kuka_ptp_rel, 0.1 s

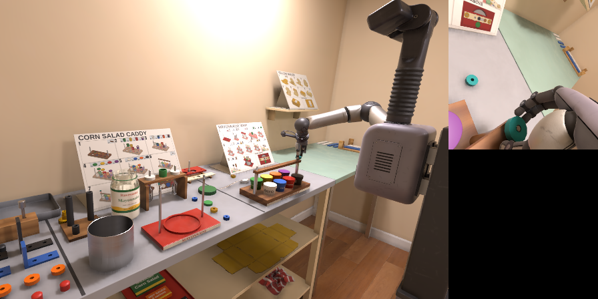R joints 122 53 49 103 -108 -87 117, 513 -294 1002, -1 1 -100, 34 -94 -1, 34, tips 12 15 104, 20 61 105, 5 61 105, -8 35 48. Torso joints 811. Base. Camera -135 873 1317, 70 -68 -23, -68 -73 6

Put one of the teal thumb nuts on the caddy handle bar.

PTP_REL {A1 1.80, A2 4.17, A3 -1.03, A4 1.88, A5 -1.58, A6 6.24, A7 -10.86}
GRIP(38.5)
SET_thumb({thumb_x 0.5, thumb_y 1.5, thumb_z 0.0})
SET_ring({ring_x 0.0, ring_y -0.4, ring_z 1.4})
